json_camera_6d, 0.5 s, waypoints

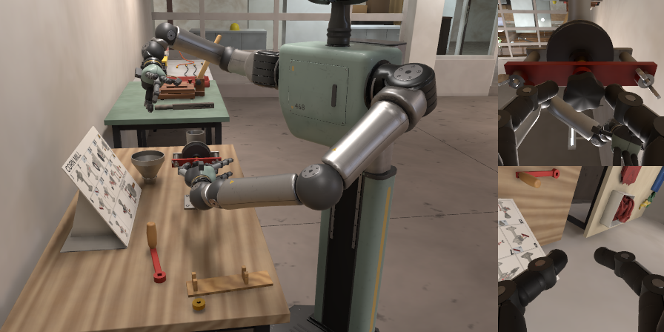R -300 -196 1355, 12 82 -56, 46 -55 -70, 24, tips 0 -22 145, 23 100 131, 0 20 146, -23 101 131. L -162 1 1380, -18 -34 92, -98 0 -19, 41, tips 0 31 145, 23 -102 130, 0 -28 147, -23 -102 130. Base. Camera 696, 1 -93 -36
{"right": {"position": [-0.300, -0.196, 1.355], "rotation": [0.882, 0.174, 0.438, 0.456, -0.546, -0.703], "gripper": 0.024, "thumb": [0.000, -0.022, 0.145], "index": [0.023, 0.100, 0.131], "middle": [0.000, 0.020, 0.146], "ring": [-0.023, 0.101, 0.131]}, "left": {"position": [-0.162, 0.001, 1.380], "rotation": [-0.066, 0.940, 0.335, -0.982, -0.002, -0.188], "gripper": 0.041, "thumb": [0.000, 0.031, 0.145], "index": [0.023, -0.102, 0.130], "middle": [0.000, -0.028, 0.147], "ring": [-0.023, -0.102, 0.130]}, "base": [0.000, 0.000, 0.000]}

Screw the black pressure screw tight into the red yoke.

{"right": {"position": [-0.300, -0.196, 1.355], "rotation": [0.882, 0.174, 0.438, 0.456, -0.546, -0.703], "gripper": 0.025, "thumb": [0.000, -0.022, 0.144], "index": [0.023, 0.104, 0.128], "middle": [0.000, 0.021, 0.146], "ring": [-0.023, 0.103, 0.129]}, "left": {"position": [-0.164, 0.001, 1.379], "rotation": [0.872, 0.405, 0.276, -0.467, 0.856, 0.221], "gripper": 0.043, "thumb": [0.000, 0.031, 0.145], "index": [0.023, -0.102, 0.130], "middle": [0.000, -0.029, 0.147], "ring": [-0.023, -0.102, 0.130]}, "base": [0.000, 0.000, 0.001]}
